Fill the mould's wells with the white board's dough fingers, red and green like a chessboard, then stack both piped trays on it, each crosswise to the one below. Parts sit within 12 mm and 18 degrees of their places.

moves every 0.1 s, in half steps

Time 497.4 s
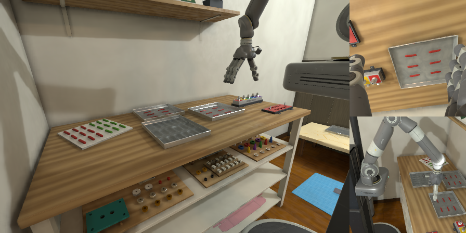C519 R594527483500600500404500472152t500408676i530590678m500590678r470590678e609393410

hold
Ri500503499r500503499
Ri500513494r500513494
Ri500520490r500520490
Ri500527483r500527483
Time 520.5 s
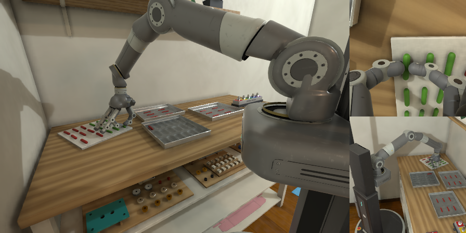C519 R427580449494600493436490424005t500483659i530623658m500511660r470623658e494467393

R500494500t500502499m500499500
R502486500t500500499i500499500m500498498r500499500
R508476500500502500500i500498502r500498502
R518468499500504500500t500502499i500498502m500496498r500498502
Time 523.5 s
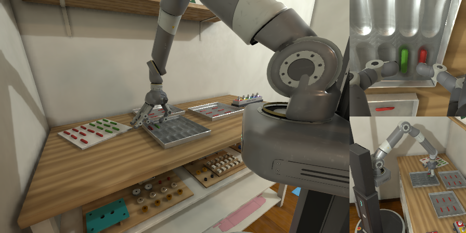C519 R471576449493600496414492450029t500473658i530618662m500525661r470618662e513441388

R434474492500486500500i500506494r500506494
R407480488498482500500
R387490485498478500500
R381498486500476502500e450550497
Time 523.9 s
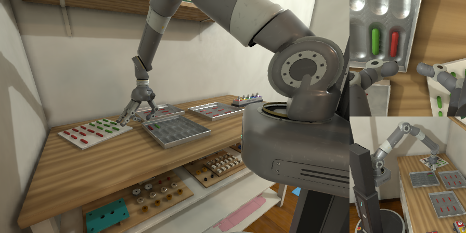C519 R452572447494600494421492439029t500473658i530619662m500525661r470619662e507446387

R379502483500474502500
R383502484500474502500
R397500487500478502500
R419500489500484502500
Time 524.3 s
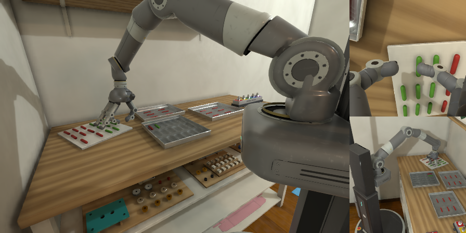C519 R427572443495600493434491426029t500473658i530619662m500525661r470619662e496459388

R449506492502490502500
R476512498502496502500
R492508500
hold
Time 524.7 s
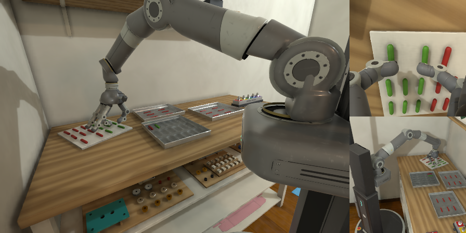C519 R420574442494600493438491422029t500473658i530619662m500525661r470619662e493465388

hold
hold
R505500505
R510500510498498502500
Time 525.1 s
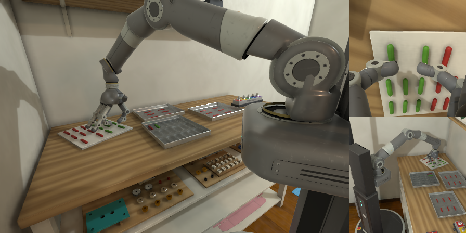C519 R420574442494600493437491423029t500473658i530619662m500525661r470619662e493465389

R519498520
R526498525495498503500
R523498521
R514500513498498502500
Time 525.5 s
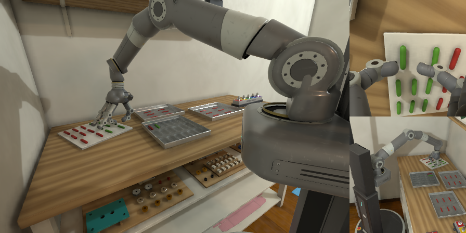C519 R424573447492599490439488422029t500473658i530619662m500525661r470619662e496464393

R505500505
hold
hold
hold
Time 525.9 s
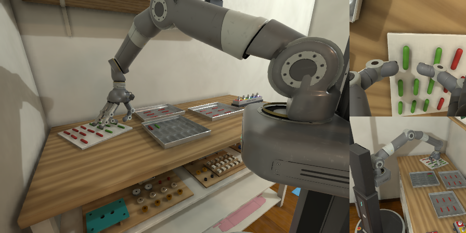C519 R425573448492599489439487422029t500473658i530619662m500525661r470619662e496464393

R496514501t500504500m500495500
R493528505500498500500t500505500
R493532505m500494500
R495524503t500504500m500494500
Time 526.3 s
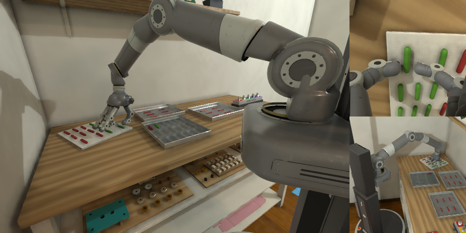C519 R424578449492599489440487421021t500477658i530619662m500521661r470619662e495468395

R498514500m500494500
R498508500t500503500m500494500
Rt500504500m500494500
Rt500504500m500494500
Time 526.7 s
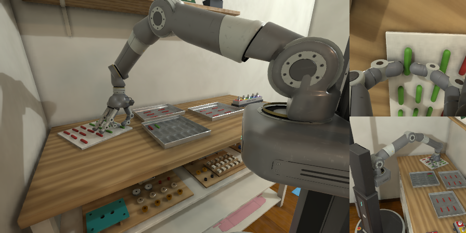C519 R424580449492599489440487421009t500481658i530619662m500513661r470619662e495469395

Rt500504500m500494500
R500500500t500504500m500495500
R500494500t500500499i500505495m500498498r500505495
R502488500i500503497m500498497r500503497
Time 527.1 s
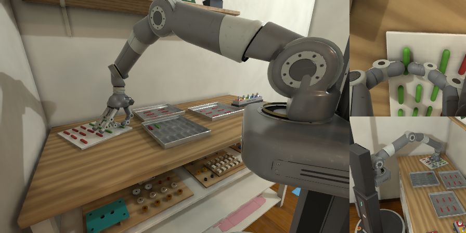C519 R424579449492599489440487421004t500482658i530619662m500510661r470619662e495469395

R506476499i500502498r500502498
R515468495500502500500t500502499i500502499m500497499r500502499
R538472483498508502500
R562478473498516502500e531426475
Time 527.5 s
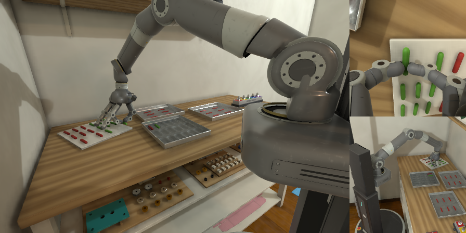C519 R428574447491599489438486423004t500482658i530619662m500510660r470619662e498461393

R588484466495520503500i500500499r500500499e542416471
R601488460495524503500i500498501r500498502
R610494458495526503500i500496503r500496503
R610500456495524503500
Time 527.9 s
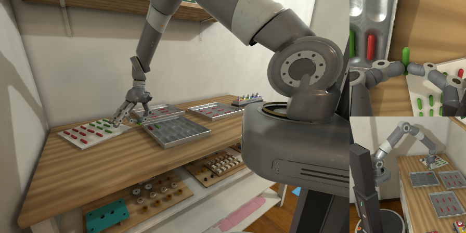C519 R449572439486598489426482435004t500482658i530617663m500509661r470619662e509443387

R608508455495524503500i500497502r500500499
R602514458495524503500
R584520467495518503500
R559526477496512501500
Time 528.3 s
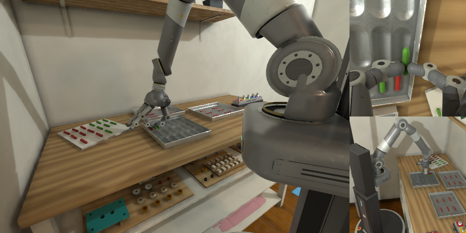C519 R470574430480597489417477449004t500482658i530614665m500509661r470613667e522432385

R531528488498508500500e503502507
R511524494e493508507
R502518498e493510507
R502510500e495508505
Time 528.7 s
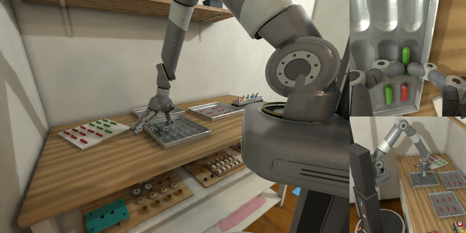C519 R475580428480597489415477452004t500482658i530614665m500509661r470613667e522433387

R500504500e497504504
Re498502502
hold
hold
R498500500t500501499m500499499r500503498
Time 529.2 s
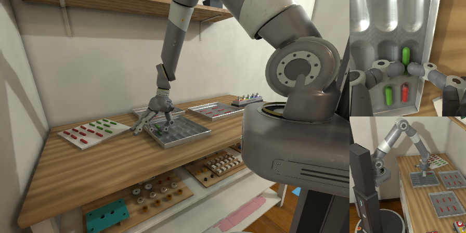C519 R475580428480597489415477452004t500482658i530614665m500509661r470613667e522434387

R496500499t500499500m500499500r500501500
R498498498t500498500m500502500
Rt500497500m500503500
R500498500t500495500i500502499m500509500r500501499
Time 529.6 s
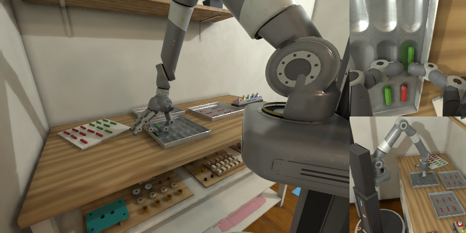C519 R474580428480597489415477452007t500481658i530614665m500511660r470613667e521433387

R500494500t500489500i500506496m500515500r500507495
R498484500t500493500i500507494m500512500r500509493
R496476499t500496500i500506495r500508493
R484470497500498500500i500505496r500505495
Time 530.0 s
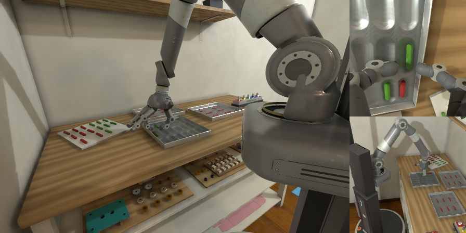C519 R473576428480597489415477452028t500473658i530622659m500524660r470621660e522432385

R467470492500494498500
R436478486503490496500r500503498
R406488478503488494500
R389496473503484493500
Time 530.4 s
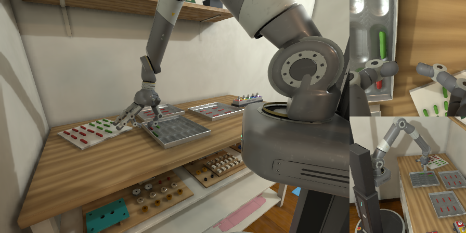C519 R458572424484598489419481445029t500472658i530624657m500525660r470625657e517433380

R383500472503482493500e432540473
R381500471505482495500i500500499e430546472
R379500471505482495500
R379500473505482495500i500501499
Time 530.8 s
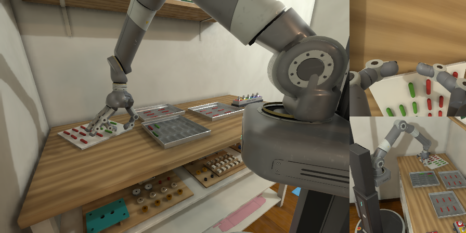C519 R431572418491599490426487434029t500472658i530624657m500525660r470625657e502443375

R379502473507482497500
R381500471507484497500
R385500472507484497500
R399500477505484497500
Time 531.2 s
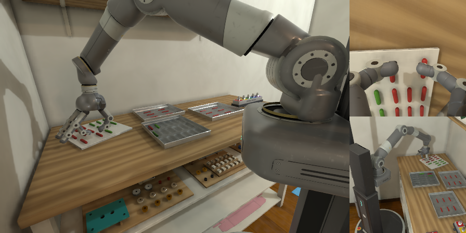C519 R406572412496600494435493424029t500472658i530625657m500525660r470625657e488459372

R418500482504488499500
R449504490504492501500
R474510495
hold
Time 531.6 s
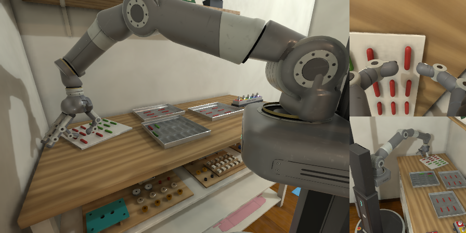C519 R396573409497600496439495421029t500472658i530625657m500525660r470625657e482472371

R498502500
hold
hold
R498514502t500504500m500495500
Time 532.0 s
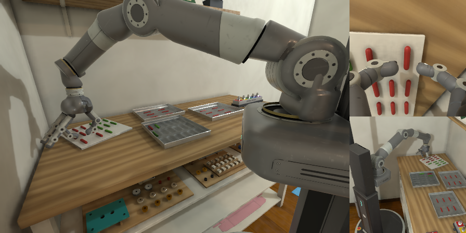C519 R396574409496600496439495421029t500473658i530625657m500525660r470625657e482471371

R498528502t500505500
R498532500500502500500t500505500m500494500
R498524500t500504500m500494500
R500514500t500503500m500494500
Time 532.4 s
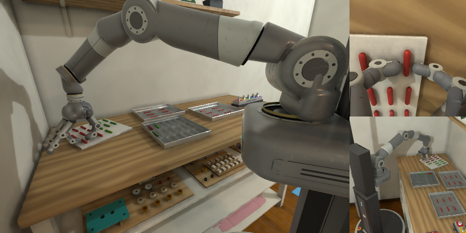C519 R395580409497600496438495422016t500478658i530625657m500517661r470625657e481475372

R500508502t500503500m500494500
Rt500504500m500494500
Rt500504500m500494500
Rt500504500m500494500
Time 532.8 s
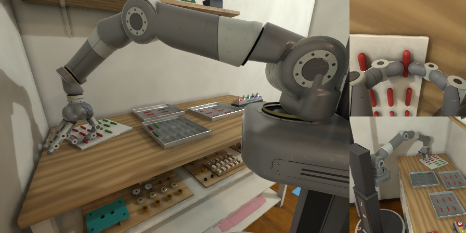C519 R395580410496600496438495422006t500481658i530625657m500511661r470625657e480476372

Rt500505499m500499499
R502494500t500501499i500498502m500498498r500499501
R502486500i500495505m500497498r500497503
R506476499t500501499i500493506m500495498r500496503
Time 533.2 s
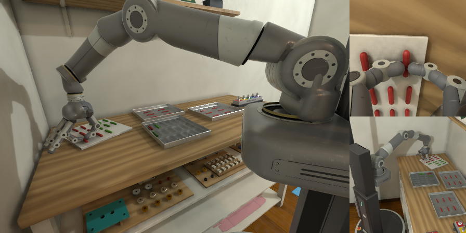C519 R396579410496600496438495422004t500482658i530622659m500510660r470623659e481475372

R518470499500502500500i500495504r500496503
R545470498498506502500m500497499r500497502e525436486
R574476498495510503500i500497502r500495504
R596484498495512503500
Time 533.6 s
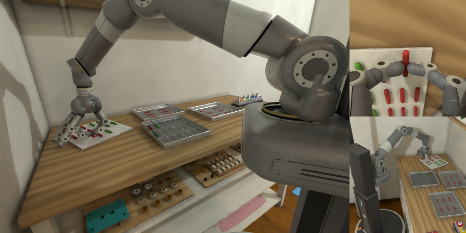C519 R408573409494600494434492425004t500482658i530617663m500509661r470617663e486461370

R606490498495512503500
R615494497495514503500i500498501r500498501
R625498497493516503500
R633500497493516503500e569430503
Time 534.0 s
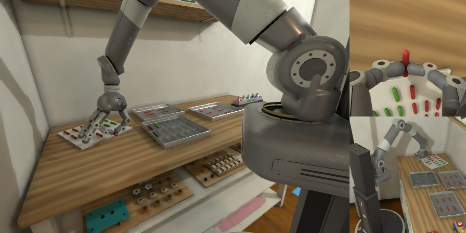C519 R434572409489599491427486433004t500482658i530614665m500509661r470614665e501442370

R635500497493516503500e571436503
R633500497495516505500e574444508
R633500497495516505500e575450510
R631504496493516503500e571458511
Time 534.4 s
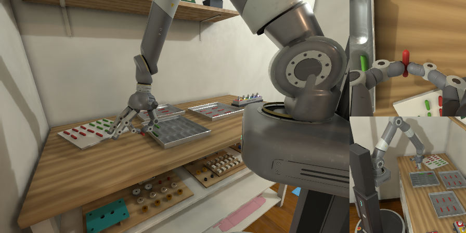C519 R463572408483598490420480444004t500482658i530614665m500509661r470614665e518429371

R627512497493516503500
R606520498495514503500
R582526497497510504500
R551528498498506502500
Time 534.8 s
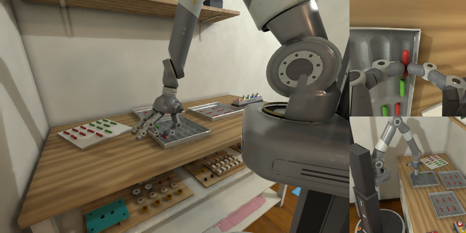C519 R484576408479597489416476452004t500482658i530614665m500509661r470614665e530424376

R522524500
R506518501
R500514500
R500508500
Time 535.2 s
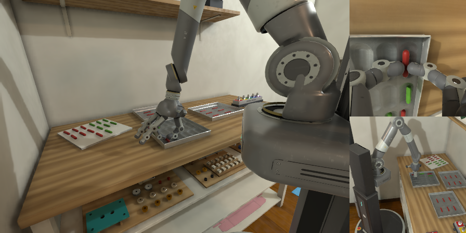C519 R486580407479597488415476453004t500482658i530614665m500509661r470614665e530426380

hold
hold
hold
R498500500t500501499m500499499
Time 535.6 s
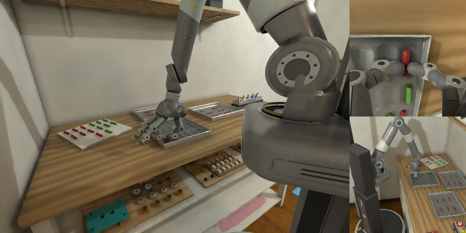C519 R486580408479597488415476452004t500482658i530614665m500509661r470614665e529426380

R498500500500502500500t500499500m500501500
R498500500t500498500m500502500
R498498500t500497500m500503500
R500496500t500495500m500505500
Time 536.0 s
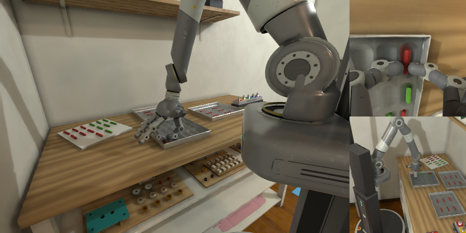C519 R485580407479597488415476453007t500481658i530614665m500511660r470614665e529426380

R500494500t500492500i500503498m500511500r500503498
R500486500t500491500i500507495m500513500r500507495
R498476500t500495500i500508494r500508494
R487470504500498498500i500506495r500506495
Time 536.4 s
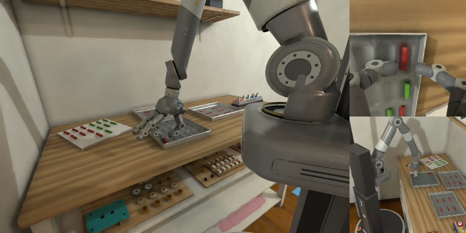C519 R485577407479597489415476453027t500473658i530620661m500523660r470620660e531424377

R469472512503494496500i500504497r500504497
R439480523503490496500i500503498
R415488531503486494500r500501499
R399496538503482493500e431538501
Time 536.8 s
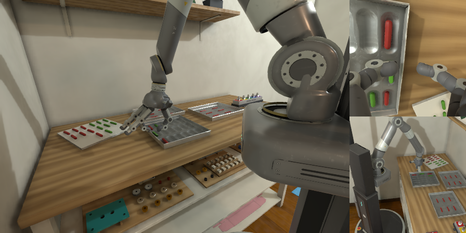C519 R473572412483598489418480447030t500472658i530625657m500525661r470624657e525426375

R393500541505482493500e424546504
R389500540505482495500e429552507
R389500540505482495500i500501499
R389500540507482495500
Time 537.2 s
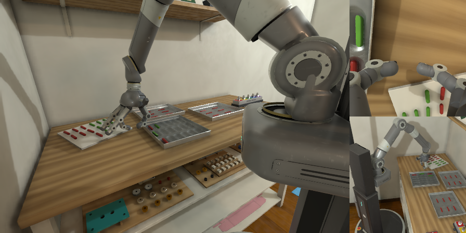C519 R446572422491599490426487434030t500472658i530624658m500525661r470624657e509438377

R388500542507482495500
R390500542507482495500i500502498
R395500541507482497500
R406500535506484499500
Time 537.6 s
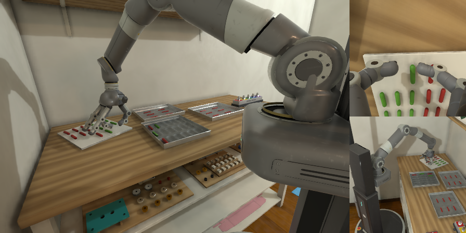C519 R422572431496600494436493424030t500472658i530623659m500525661r470624657e495455381

R424500526506488499500
R452504517504492501500
R476510510
hold
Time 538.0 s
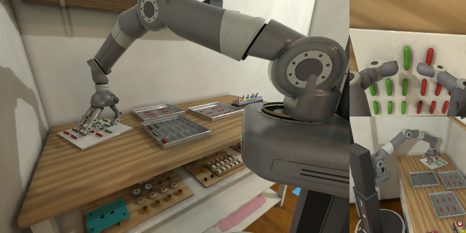C519 R413574434497600496440495420030t500472658i530623659m500525661r470624657e489467383

hold
hold
R500500500
R500502502t500504500i500502498m500495500
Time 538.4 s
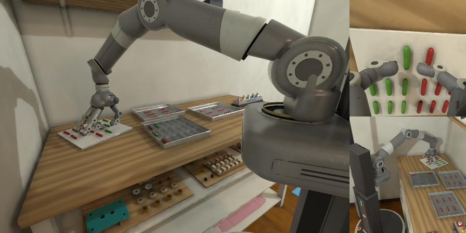C519 R413574434497600496440495420029t500472658i530623659m500525661r470624657e489466383

R498514502500498500500t500505500
R498526500500496500500t500505500m500494500
R500530500500496500500t500504500m500494500
R502524500500496500500t500503500m500494500e493512497
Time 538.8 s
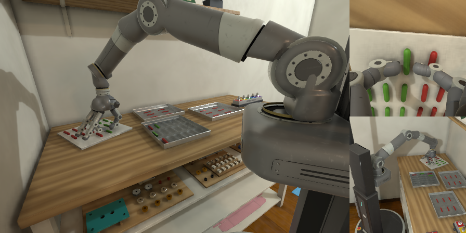C519 R413579434497600496442495419017t500478658i530622659m500518661r470624657e488469384

R500514500t500503500m500494500
R498508500t500504500m500494500
Rt500504500m500494500
Rt500504499m500494499
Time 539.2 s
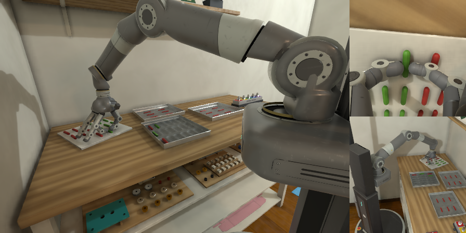C519 R413581434497600496442495418007t500481658i530622659m500512661r470624657e487470384

Rt500505499m500495499
Rt500501499i500502498m500498498r500499501
R500494500i500499500m500498498r500496504
R502486500i500499501r500493506
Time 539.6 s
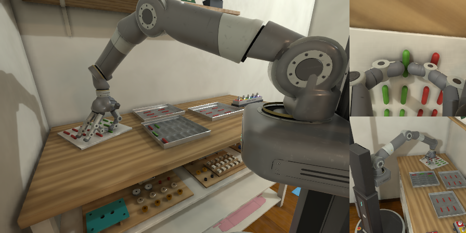C519 R413580434497600496442495419004t500482658i530619662m500510660r470623659e488470384

R507476497t500501499i500499500m500497499r500495505
R517470495500502500500i500501499
R541470489500508500500
R566476482500512500500i500496503
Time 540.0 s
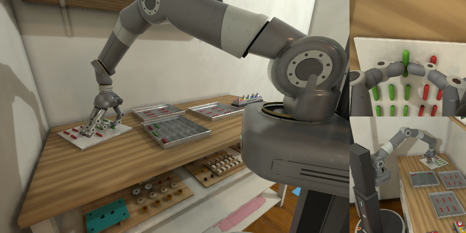C519 R420574433497600496439495421004t500482658i530619661m500509660r470617664e491462382

R591482472500514500500
R608488467500516500500
R616494467498518500500
R618498467498520500500e553432476
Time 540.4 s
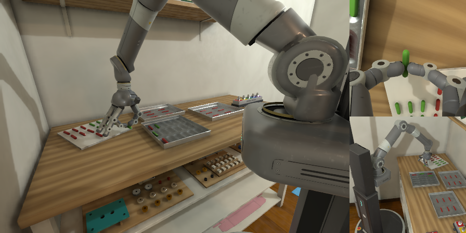C519 R443572426495600497430494429004t500482658i530615665m500509660r470616664e502443376

R618500467498518500500e552440475
R618500465498518498500
R618500467498518498500
R618502467498518500500
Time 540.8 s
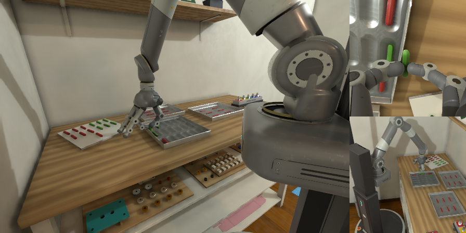C519 R469572419494600497420493440004t500482658i530615665m500509660r470616664e515430372

R614510467498518500500
R608518469498518498500
R586526476498514498500
R560528483498510500500
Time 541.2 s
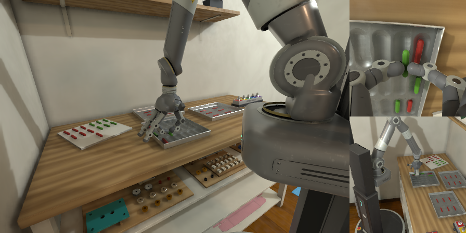C519 R490576413493600497414492450004t500482658i530615665m500509660r470616664e525424371

R534526490
R513522496
R502518500500500498500
R500512500
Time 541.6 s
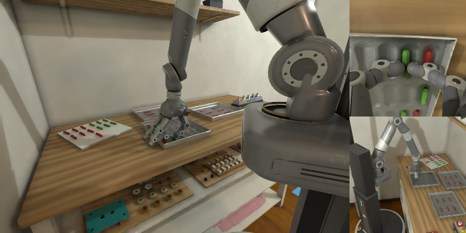C519 R493581412494600497413493451004t500482658i530615665m500509660r470616664e525425374

hold
R500500500
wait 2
R498500500t500501500m500499500r500501499
R496500499500502500500t500500501m500499500r500501500
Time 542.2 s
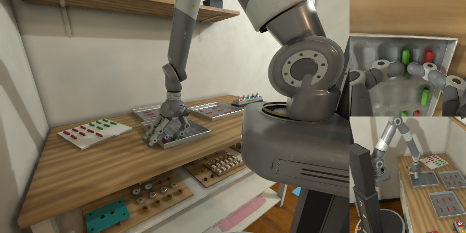C519 R493581412494600497413493451004t500482658i530615665m500509660r470616665e525426374

Rt500498500m500502500
Rt500497500m500503500r500501499
R500498498t500495500m500505500r500501500
R500494500t500491501i500503498m500511500r500502498
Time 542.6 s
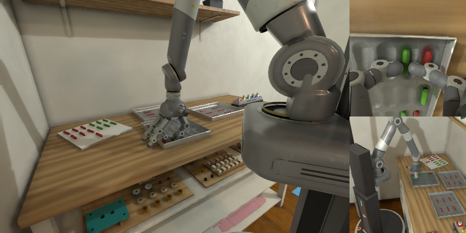C519 R493581412494600497413493452008t500480658i530615665m500511661r470616664e524426374

R500486500t500490500i500506495m500513499r500505496
R498476502t500495500i500507494m500510500r500505495
R483470503500498500500i500506495r500505496e504492476
R462470505500494500500m500502500r500505496e492498478
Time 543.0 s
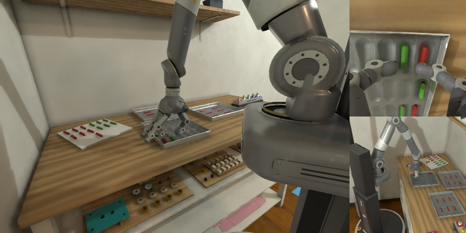C519 R491576412493600497413493451029t500472658i530622659m500524660r470618663e526424371

R429476511500490500500t500501500i500502498
R399482518500486498500r500505496
R378490520500484498500i500501499
R368496520500482500500
